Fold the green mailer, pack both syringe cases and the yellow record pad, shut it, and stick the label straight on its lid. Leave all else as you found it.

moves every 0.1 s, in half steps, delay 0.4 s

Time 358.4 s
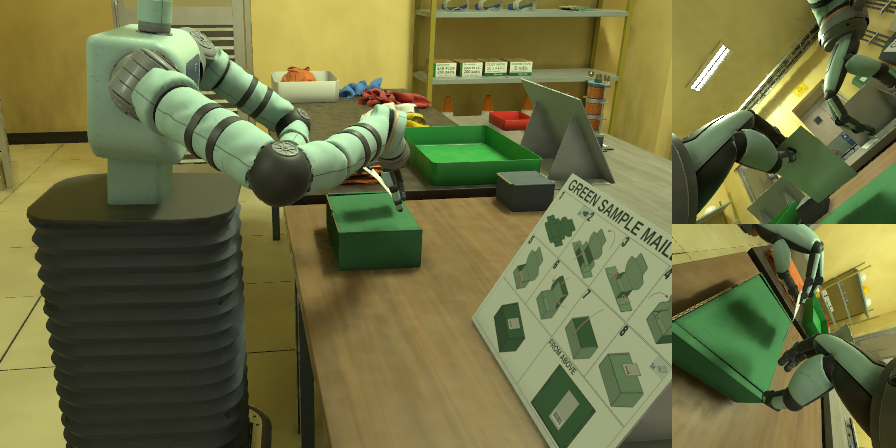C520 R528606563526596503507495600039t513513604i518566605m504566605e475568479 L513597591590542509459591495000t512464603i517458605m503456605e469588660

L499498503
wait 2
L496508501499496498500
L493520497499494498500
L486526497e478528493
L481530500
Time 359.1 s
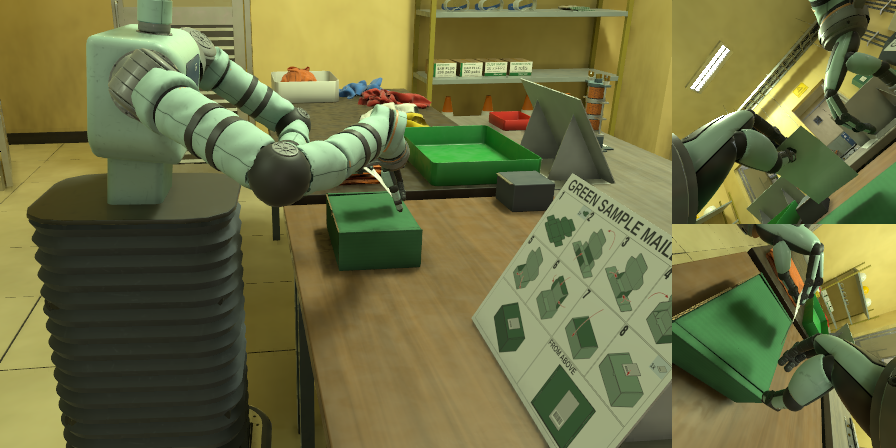C520 R528606563526596503507495600039t513513604i518566605m504566605e475568479 L513597591590542509459591495000t512464603i517458605m503456605e469588660

L481532500498500504500
L480532499499500506500
L480532499500500507500
L480532499498500508500
L481532500499500506500
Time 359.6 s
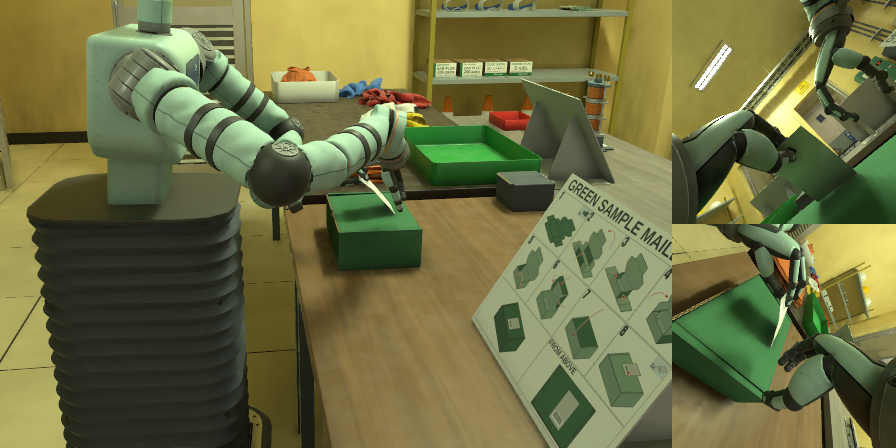C520 R528606563526596503507495600039t513513604i518566605m504566605e475567479 L511604591590541512459591494000t512464603i517458605m503456605e464594658

L484530501501500504500
L490518499
L496506501
L496500501
hold
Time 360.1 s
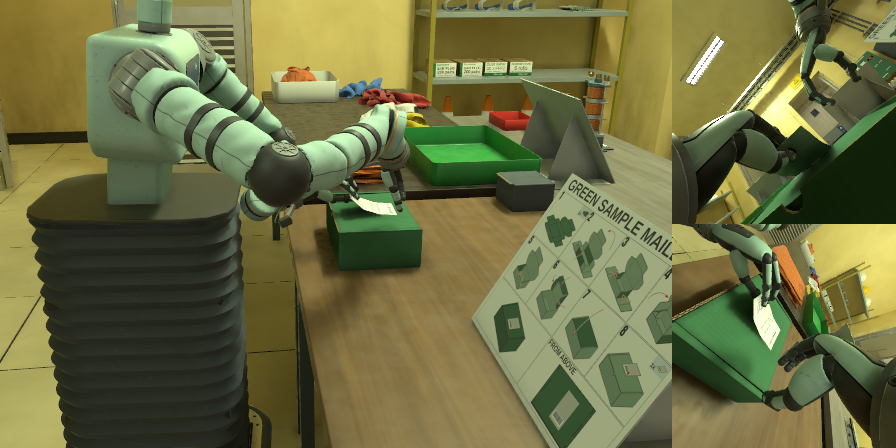C520 R528606563526596503507495600039t513513604i518566605m504566605e475567479 L506614591588547511454588493000t512464603i517458605m503456605e459599657

hold
R492502543501500504500
R486510585499500510500
R483514599498500511500
R484514596498500508500
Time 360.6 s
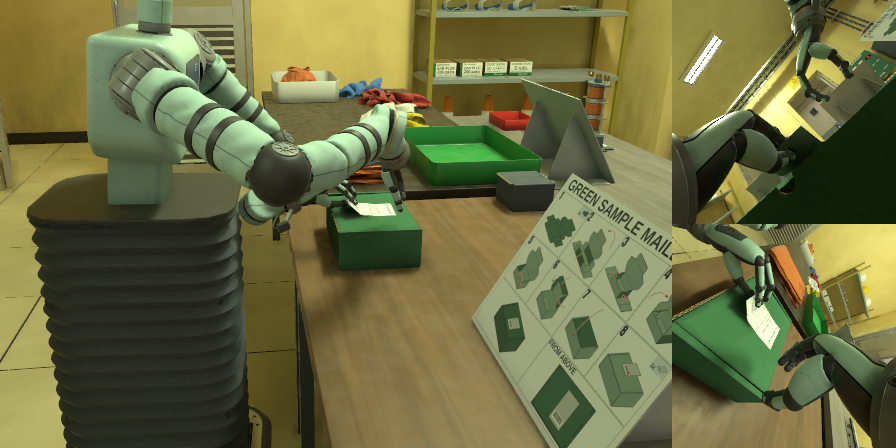C520 R528606563526596503507495600039t513513604i518566605m504566605e475567479 L505616590587548511453588493000t512464603i517458605m503456605e458601657

R486522581
R490532561 L498496501
R493530538 Le507494500
R495524518 Lt505474486m501514491
R496522505
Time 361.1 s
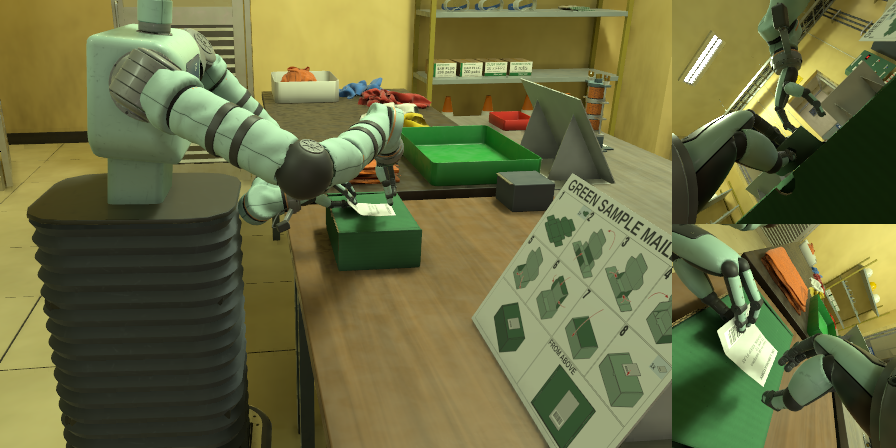C520 R525610585518598502507497600039t513513604i518566605m504566605e483570495 L505616590587548511453588493000t512464603i517458605m503456605e458601657

R498518501500500500500 Lt503480491i498520489m501510494
R497512499 L498496501t501493497i499507497m499504498
L498494501t499500500i500499500m498499500
Ri501500500 L500492500t500501500i500499500m498498500
L500492500t500502500i500498500m499498500
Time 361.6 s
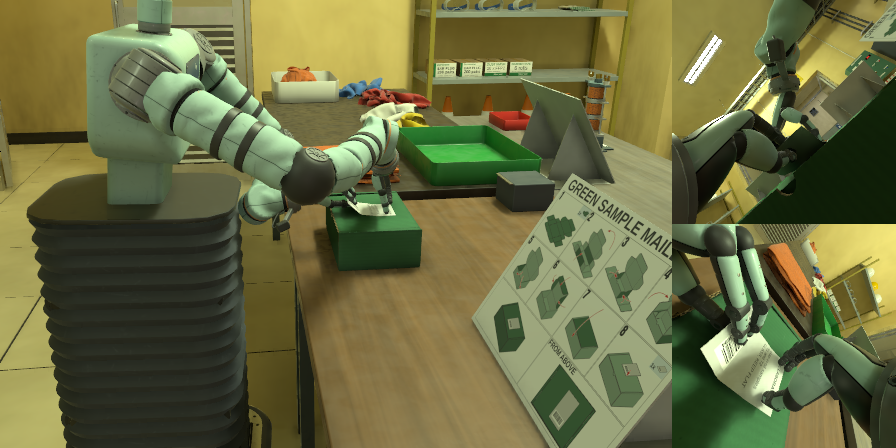C520 R524618592518598502507497600040t512513604i518566605m504566605e484575503 L505616590587548511453588493000t512464603i517458605m505457605e458600657

Rt502501501 L498492501i500498500m500498500
L498492501t500506500i500493500m500494500
Rt502501501 L498492501t500513500i500489500m500490500
L496492501t500514500i500490500m500491500
Rt503501501i500499501 L487494499t500513500
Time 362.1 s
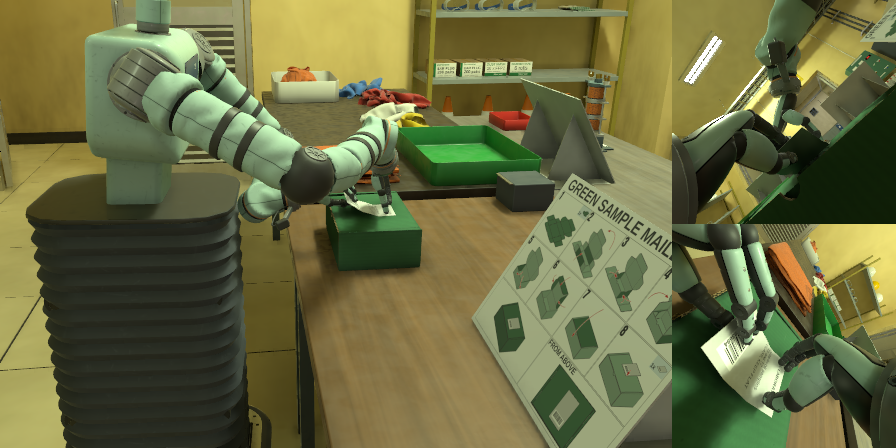C520 R523618592518598501507497600040t512513604i517566605m504566605e484575503 L505615590587548511453588493000t512466604i517455605m503454605e459600657

L475496497t500508500
L466496496
R499510498 L464494500t499500500e476520504
R496496498t502500500 L465488520t499495500
R488482496 L463482543t499498500i500496500m500496500
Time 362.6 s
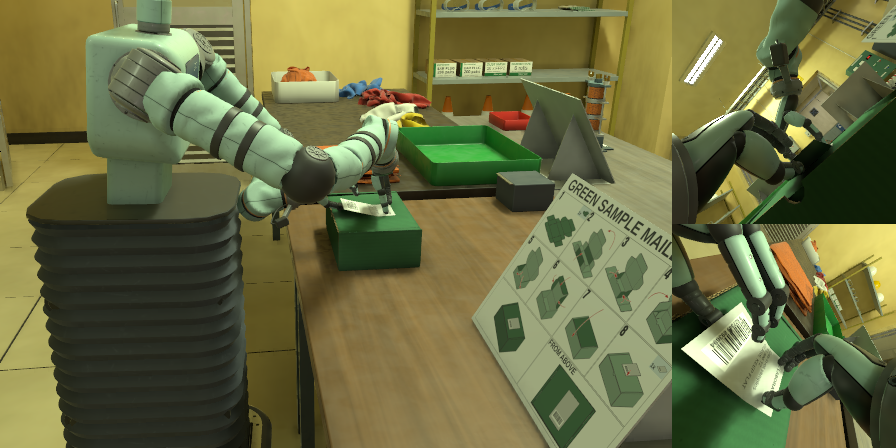C520 R524618592518598501507498600040t513513605i518565605m504566605e484575504 L504614591587547512453588493025t514482604i517444605m503444605e458600657

R465480497 L465476561t500499500
R445488496t499499499i500500499 L470474575499500498500i500496500m500496500
R459502496 L481474584t500506500i500492500m500492500
R482514498 L493476593t500502500i500497500m500497500
R493520500t499500500i500501500 L503476596t500507500i500493500m500493500e487440590
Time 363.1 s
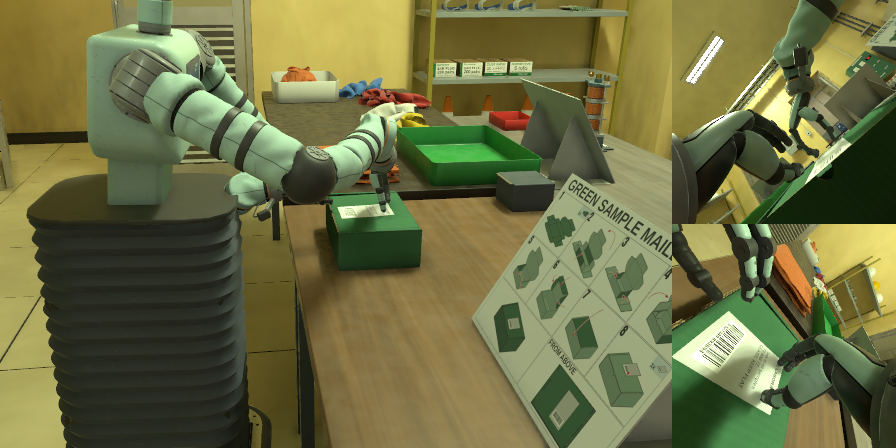C520 R522616592518598501507497600038t514514605i518565606m504566605e484575502 L494611596587548511452588493027t513482604i517442605m503442605e452603662

R497518499 L506478594502502499500t500502500i500499500m500498500e488428589
R497512499 L511480586502508499500t500507500i500493500m500493500e490410588
R499510498 L516482580500516500500t500502500i500499500m500499500e495394580
R496494498 L521484577500520500500t500507500i500493500m501494500e489382571
R488480496 L523484576500520500500t500502500i500498500m501499500e479386559
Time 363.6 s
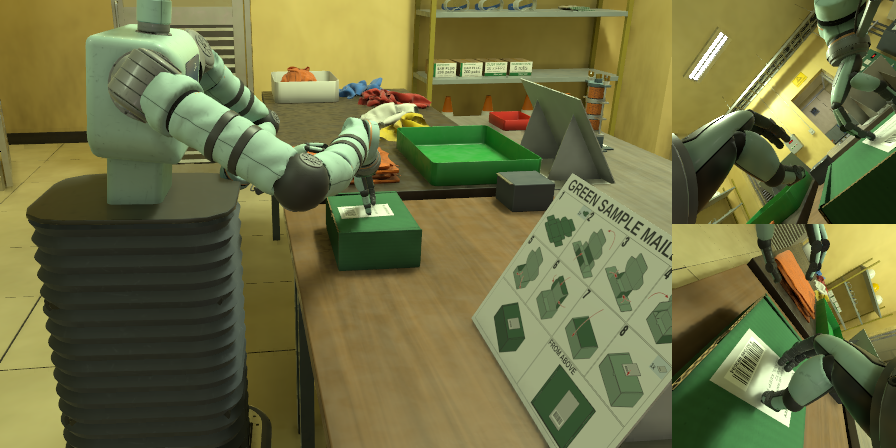C520 R514618591518598502507497600040t513513604i518565605m504566605e482577499 L491604621587548510453588493040t513486604i517434606m503434605e447593686

R468478495 L521482577500520500500t500507500i500493500m500493500e468388550
R448488493 L515482571500520500500t500511500i500490500m500489500e464404536
R461500495 L506488542500512500500t500516499i500485499m500484500e478446517
R483514496 L500494512t500514499i500487499m500486500
R493520497
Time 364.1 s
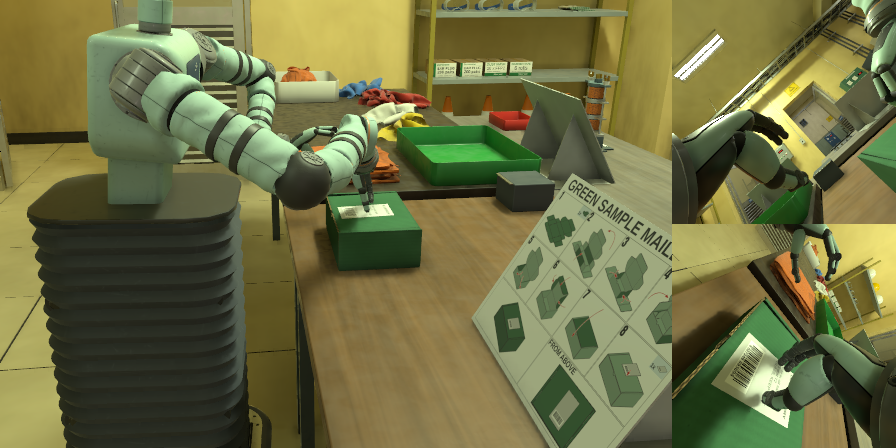C520 R512616591518598501507497600039t512513604i518565605m504566605e482576498 L497601643588548495452588502051t512492604i517428606m504429605e443564707

R496520498 Li500497499
hold
R499510498
R501510497
hold
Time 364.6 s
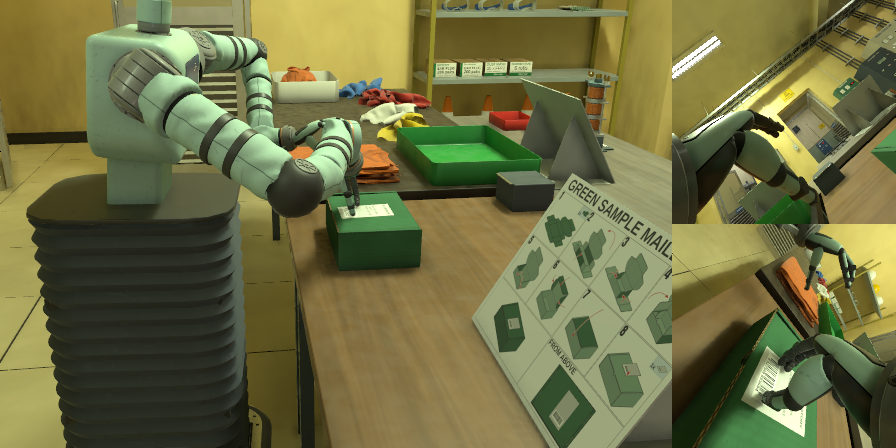C520 R505618590518598502507497600039t512513604i518565605m504566605e479578496 L499599651587548488452588505081t512510603i518412605m503411605e438550712

Rt503500500
Rt503500501
hold
hold
Rt503500501 L501498497
L501498494
Rt504500500
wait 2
R499484498t504494501i501506501m500506500
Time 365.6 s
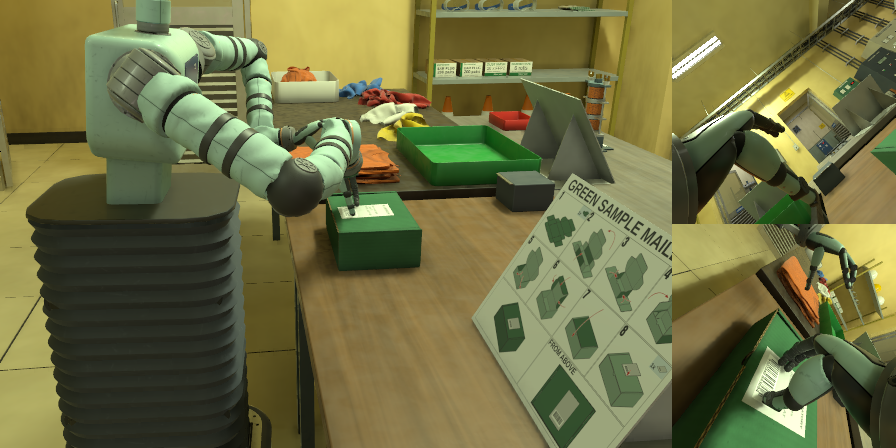C520 R505618590518598501507498600039t511513605i518565605m504566605e480578496 L498599651587548488452588505081t512510603i518414605m503411605e438550712

R501456490t505496501i501505501m500503500
R508440461t500492500i500508500m500508500
R512440430t498498499i500502499m500502500
R514442412t497493499i499506499m500507500
R518446407501500502500t498497500i500503500m500503500
R519456411501506504500t499492500i500508500m500508500e467462438
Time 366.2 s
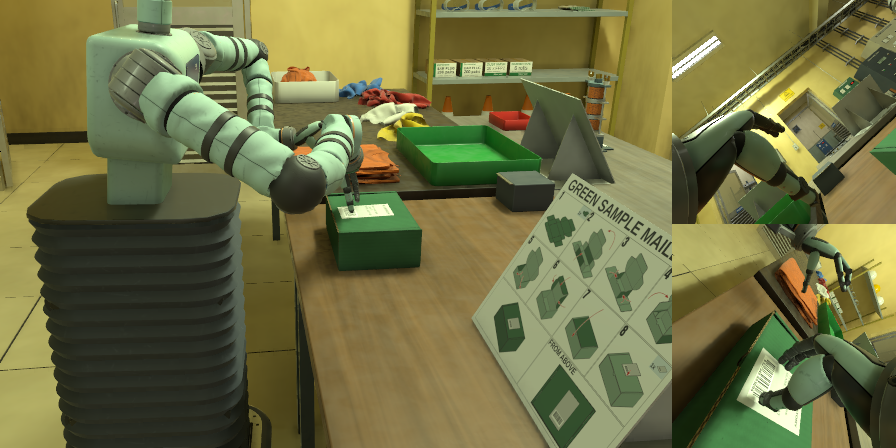C520 R506614590518598501507498600047t515509605i518570606m504569605e481575495 L499599650587548488452588505081t512510603i518414605m503411605e438551712

R515466416500512507500t499488500i500511500m500512500
R513476420499518510500t500487499m500514500
R509482425499522513500i500508499
R509484425500524514500
R509484425502526513500m500501500
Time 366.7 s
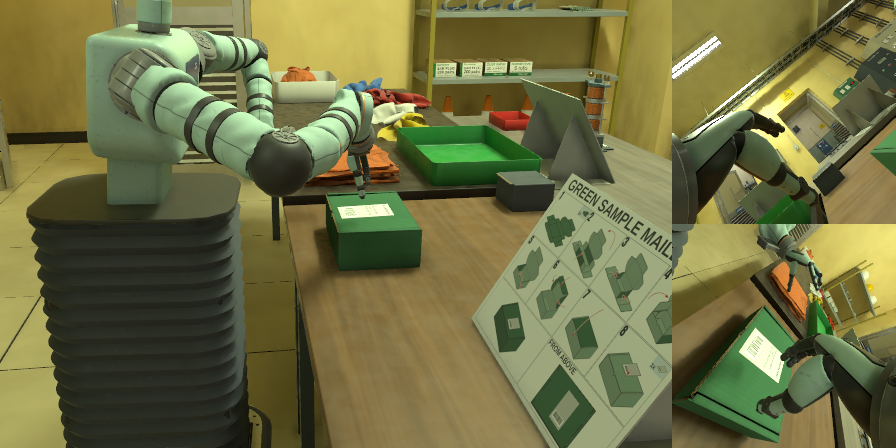C520 R510600568517598502509496600061t513502605i518577605m504576605e474563477 L499599650587548488452588505081t512510603i518414605m503411605e438551712

R509486425502526513500
R506488429500524512500
R503490457500514507500
hold
hold
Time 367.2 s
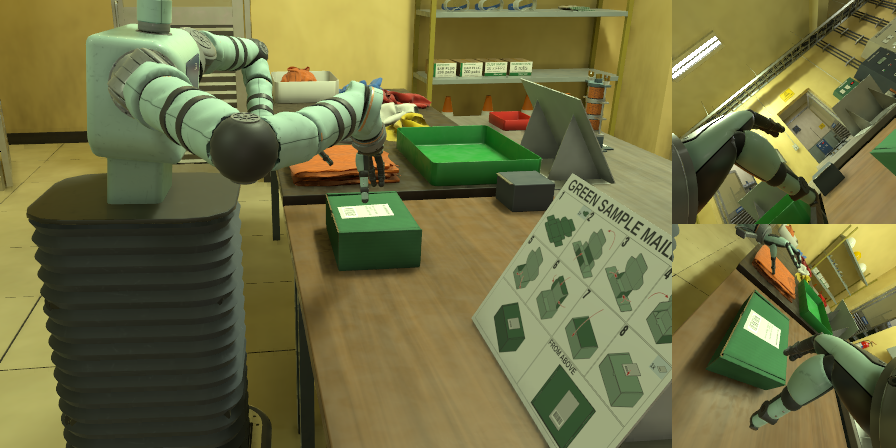C520 R513595546506600500530498595080t513490603i518588605m504590605e463554464 L499599650587548488452588505081t512510603i518414605m503411605e438551712

hold
hold
hold
R496498498
R496500498
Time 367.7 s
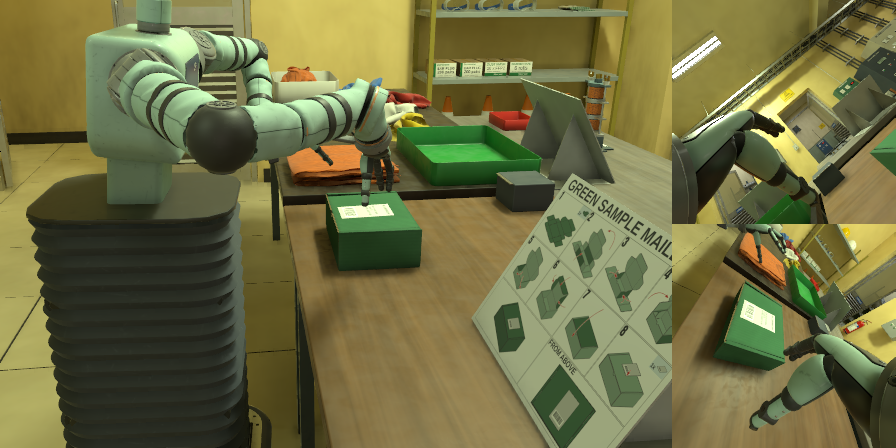C520 R514594537500600500541499591080t513490603i518588605m504590605e458549460 L499599650587548488452588505081t512510603i518414605m503411605e438551712

hold
hold
hold
hold
hold
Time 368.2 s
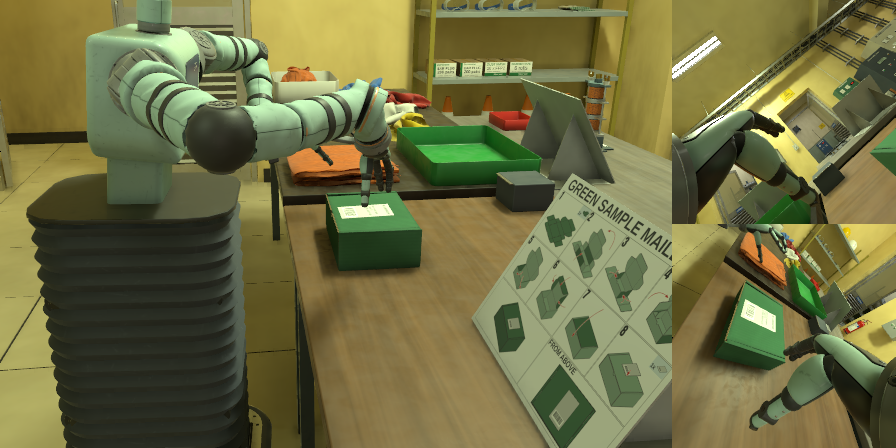C520 R514594536500600500540500591080t513490603i518588605m504590605e458549459 L499599650587548488452588505081t512510603i518414605m503411605e438551712

hold
hold
hold
hold
hold
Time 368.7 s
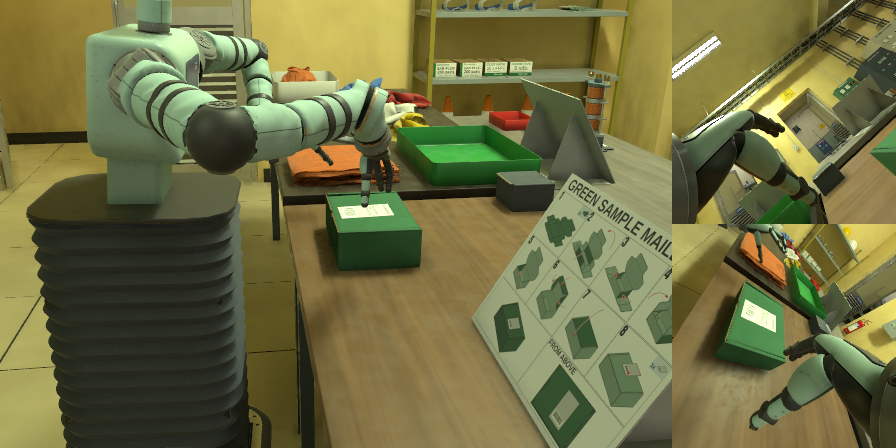C520 R514594536500600500540500591080t513490603i518588605m504590605e458549459 L499599650587548488452588505081t512510603i518414605m503411605e438551712

hold
hold
hold
hold
hold
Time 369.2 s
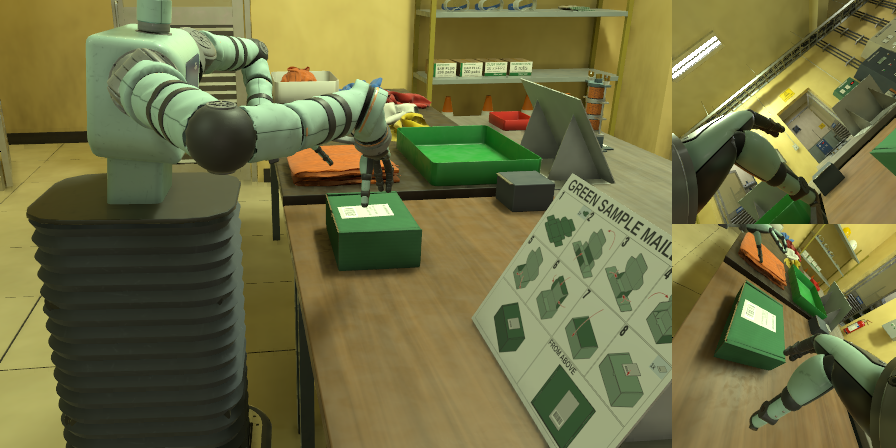C520 R514594536500600500540500591080t513490603i518588605m504590605e458549459 L499599650587548488452588505081t512510603i518414605m503411605e438551712

done
